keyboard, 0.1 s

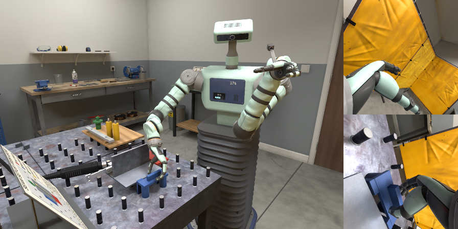R -77 485 770, -40 86 -32, 76 11 -64, 40, tips 12 13 104, 18 66 105, 4 66 105. L 279 47 592, -86 8 -50, -50 5 87, 81, tips 13 10 103, 18 -89 104, 3 -89 105. Base. Camera 1313, 0 28 96, 100 1 0

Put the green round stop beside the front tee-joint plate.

R> r6
